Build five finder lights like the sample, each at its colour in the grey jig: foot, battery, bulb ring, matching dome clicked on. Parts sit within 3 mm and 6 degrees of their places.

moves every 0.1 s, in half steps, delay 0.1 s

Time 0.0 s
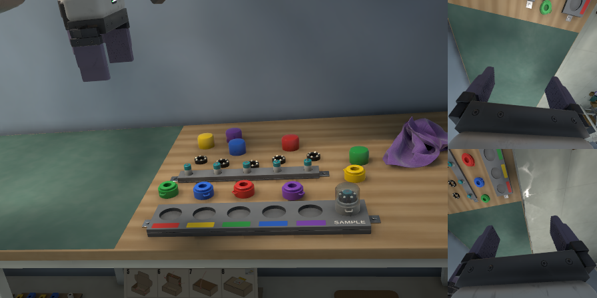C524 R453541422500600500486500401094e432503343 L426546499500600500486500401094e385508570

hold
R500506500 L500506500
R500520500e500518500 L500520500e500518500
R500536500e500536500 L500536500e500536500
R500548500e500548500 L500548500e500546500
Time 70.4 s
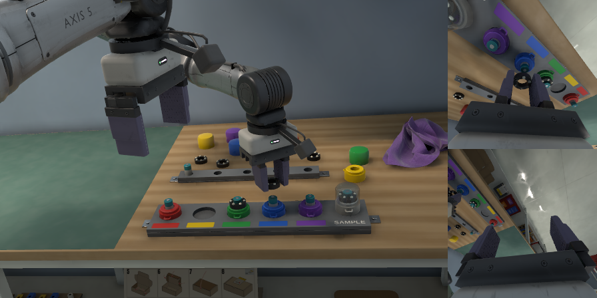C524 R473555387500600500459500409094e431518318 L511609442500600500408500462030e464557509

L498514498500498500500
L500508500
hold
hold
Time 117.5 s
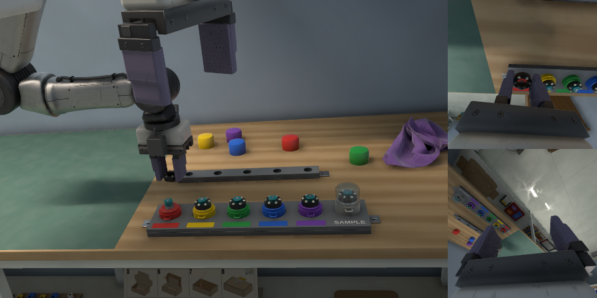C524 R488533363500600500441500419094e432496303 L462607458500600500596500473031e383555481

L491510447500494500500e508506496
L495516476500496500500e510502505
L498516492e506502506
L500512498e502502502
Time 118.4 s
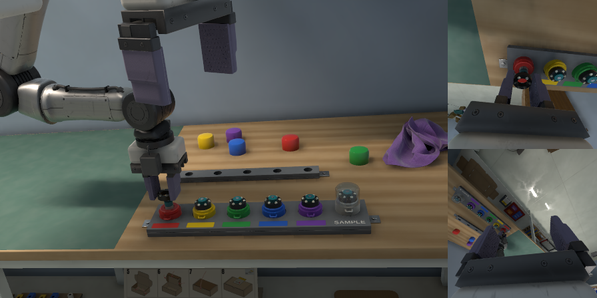C524 R488533363500600500441500419094e432496303 L460610448500600500597500478031e385557480

L504496502
L504496502
L502502502
L500506502
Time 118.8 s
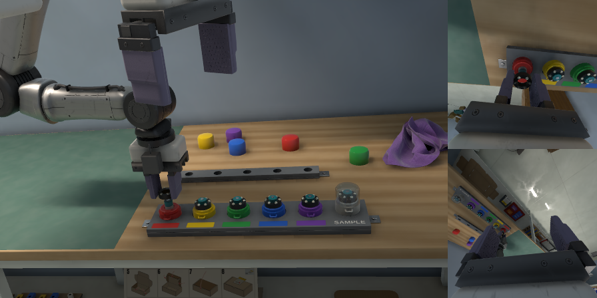C524 R488533363500600500441500419094e432496303 L461610449500600500598500478031e385557480

hold
L500502500
hold
hold
L500504500
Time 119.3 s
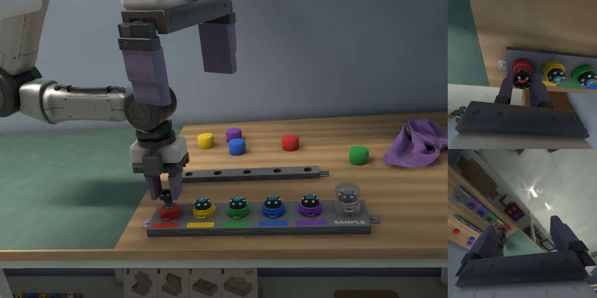C524 R488533363500600500441500419094e432496303 L460611449500600500597500478031e385557480

L500512500
L500520500
L500524500
L500522500
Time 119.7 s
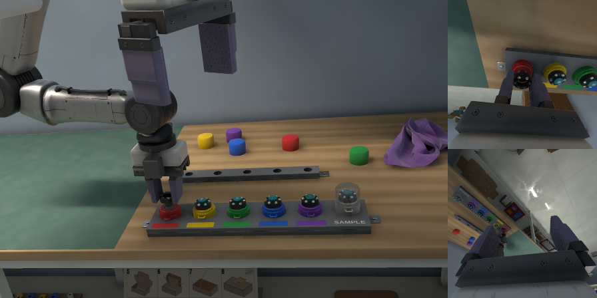C524 R488533363500600500441500419094e432496303 L460613449500600500597500478031e386557480

L500516500
L500510500
hold
hold
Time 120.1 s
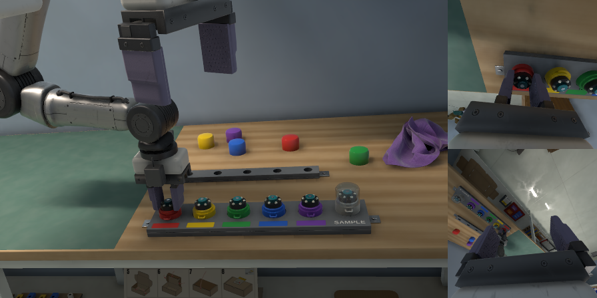C524 R488533363500600500441500419094e432496303 L460617449500600500597500478031e386557480

L500502500500500500523
hold
hold
hold
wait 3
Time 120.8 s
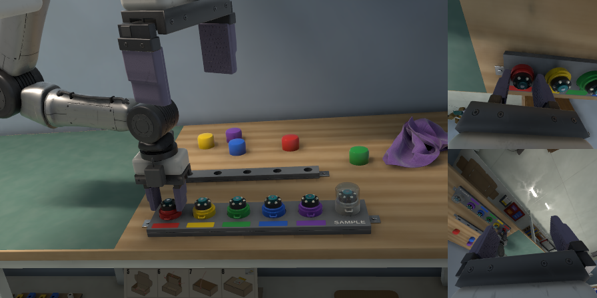C524 R488533363500600500441500419094e432496303 L460617449500600500597500478047e386557480

hold
L502492506
L503482520
L507478548
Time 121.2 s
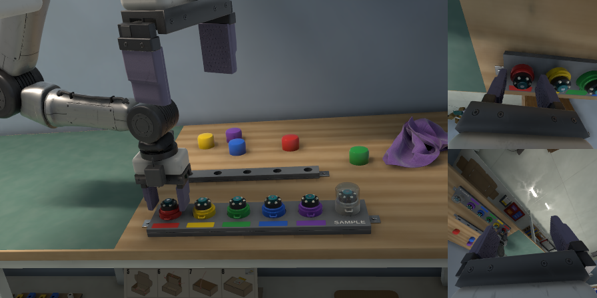C524 R488533363500600500441500419094e432496303 L461616450500600500597500478054e386557481

L514482579e505484556
L519490599e508480569
L520496607e510478569
L518500607e508478565
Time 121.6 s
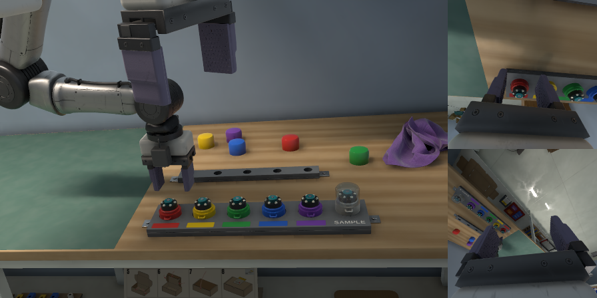C524 R488533363500600500441500419094e432496303 L464613467500600500597500478054e387553493

L518500607e511476563
L518500607e513474559
L518498607e513474555
L518500605e515474553
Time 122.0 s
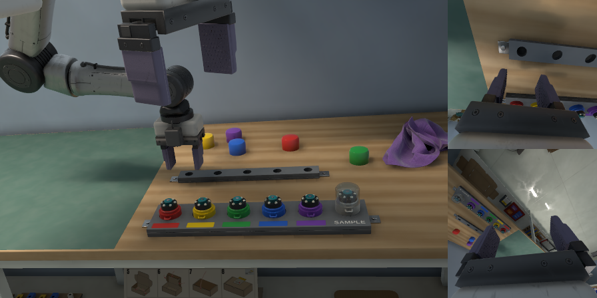C524 R488533363500600500441500419094e432496303 L468613489500600500597500478054e390548506

L518500605e517474551
L518500607e519474549
L518500607e522476545
L518500607e524476543
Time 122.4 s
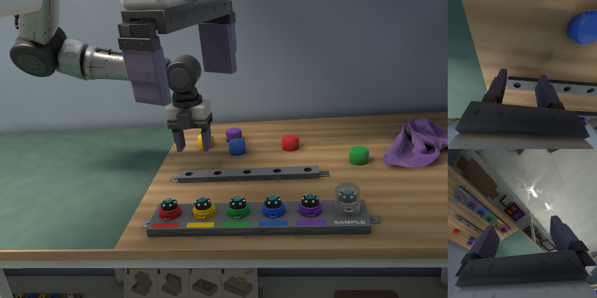C524 R488533363500600500441500419094e432496303 L471612509500600499597500478054e393544514

L518500605
L517504595
L514508575
L507514546
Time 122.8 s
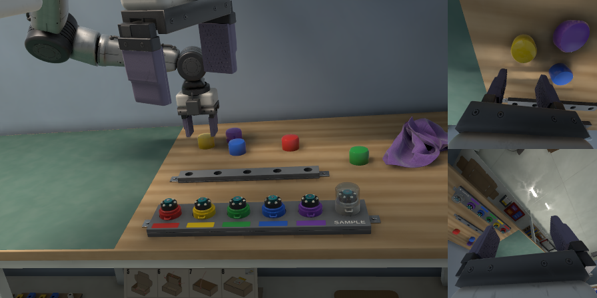C524 R488533363500600500441500419094e432496303 L475613533500600500597500478054e400539524

L503518520
L500516504
hold
hold
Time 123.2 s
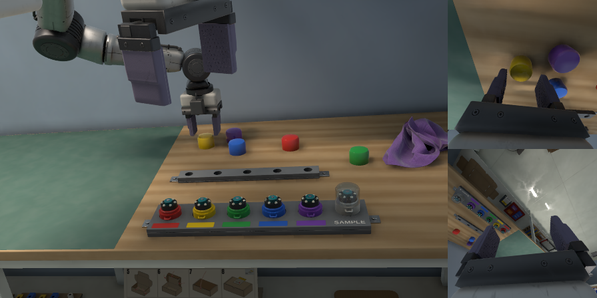C524 R488533363500600500441500419094e432496303 L476616537500600500597500478054e401540524

hold
L498488502
L498480504
L497486510
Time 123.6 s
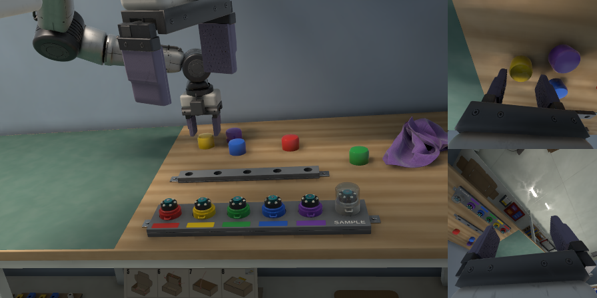C524 R488533363500600500441500419094e432496303 L476615537500600500597500478054e401539524

L497502512
L498512508
L498516502
L500512500
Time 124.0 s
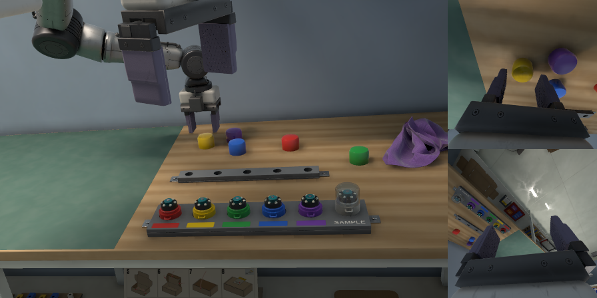C524 R488533363500600500441500419094e432496303 L475615539500600500597500478054e401538525

hold
hold
hold
hold
L500518500
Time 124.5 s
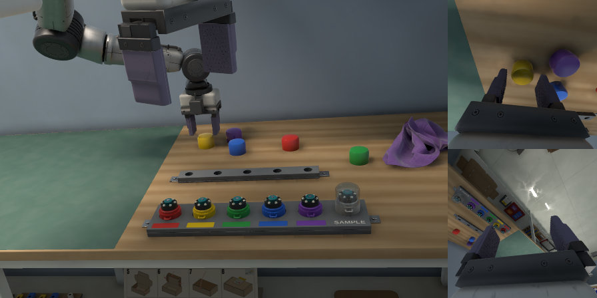C524 R488533363500600500441500419094e432496303 L475616539500600500597500478054e401539524

L500536500
L500536500
L502524500
L500512500
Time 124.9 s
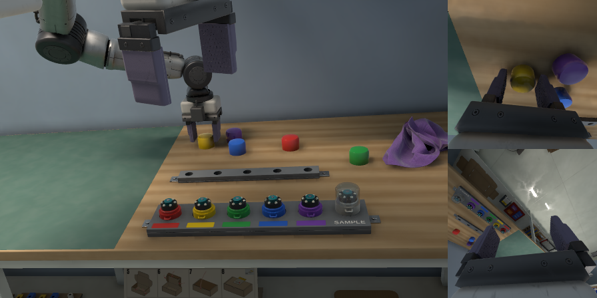C524 R488533363500600500441500419094e432496303 L475621539500600500597500478054e403541523

hold
hold
hold
L500500500500498500481
L500500500
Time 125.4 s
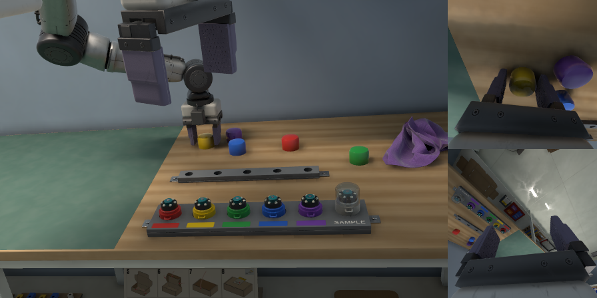C524 R488533363500600500441500419094e432496303 L475623539500600500597500478054e403542522

L500500500500500500500
hold
hold
hold
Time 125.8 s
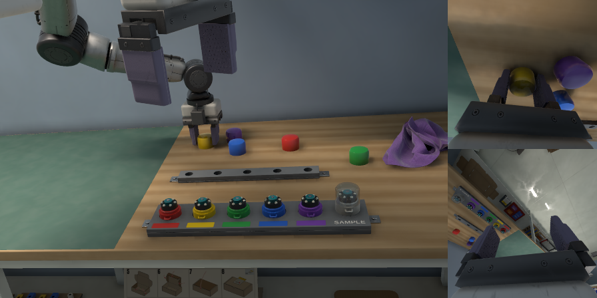C524 R488533363500600500441500419094e432496303 L475623539500600500598500478043e403542522

L500496500
L500482494
L501464484
L500450460
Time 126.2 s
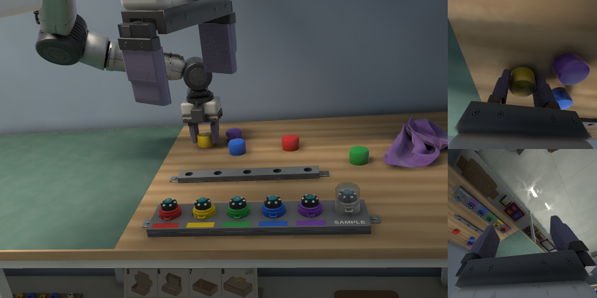C524 R488533363500600500441500419094e432496303 L475619537500600500598500478043e402541523

L502442434
L503450412
L501460402
L502472398e491514479
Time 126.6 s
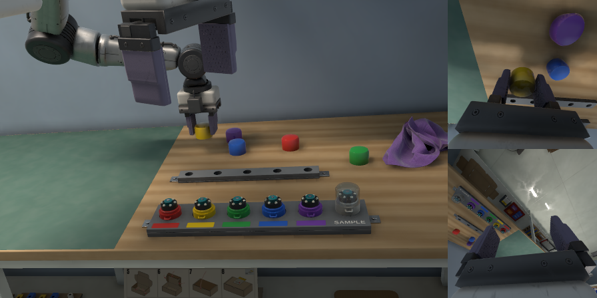C524 R488533363500600500441500419094e432496303 L476610524500600500598500478043e398540521

L502480398
L504488398
L504492394
L504496394
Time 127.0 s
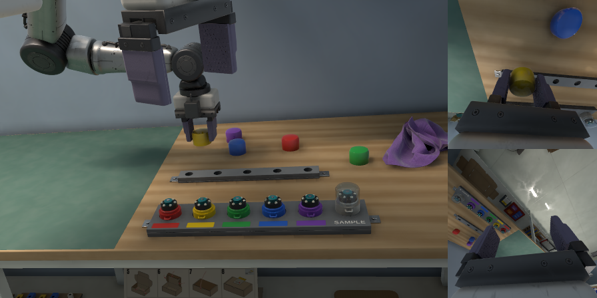C524 R488533363500600500441500419094e432496303 L476606502500600500598500478043e396545516

L502500396
L502500396
L502500396
L504500396
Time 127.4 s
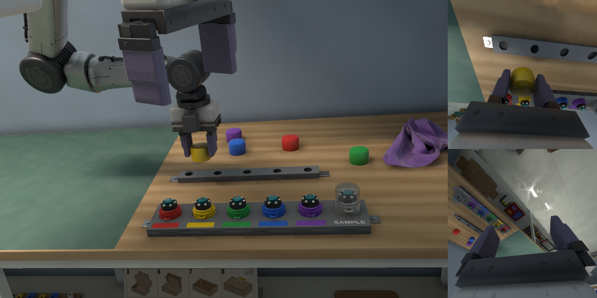C524 R488533363500600500441500419094e432496303 L477605477500600500598500478043e399555503

L504500396e523536449
L504500396
L502502400
L501506414
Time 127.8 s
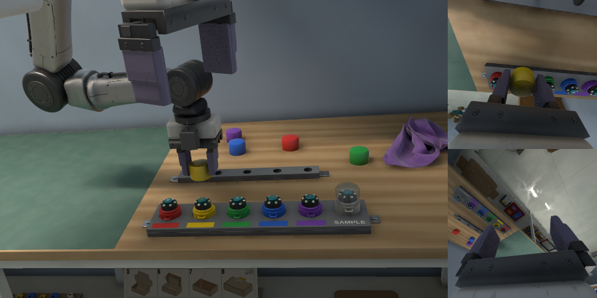C524 R488533363500600500441500419094e432496303 L477606455500600500598500478043e404562491

L502510436
L502516468
L501516490
L498512500
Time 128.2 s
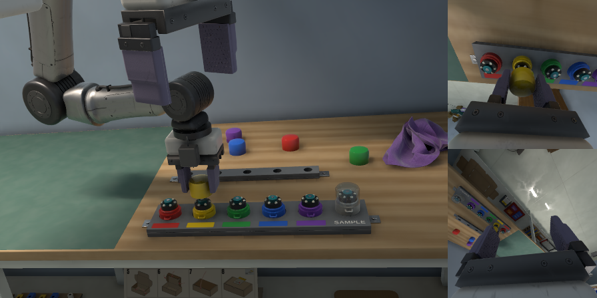C524 R488533363500600500441500419094e432496303 L478608447500600500598500478043e405565485

hold
hold
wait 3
L502500502
hold
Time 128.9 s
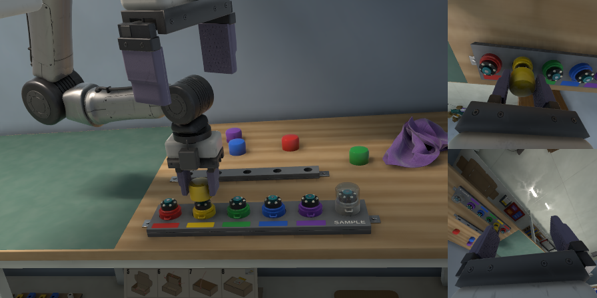C524 R488533363500600500441500419094e432496303 L477609447500600500598500478043e405565485

hold
hold
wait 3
L500514500
L500528500
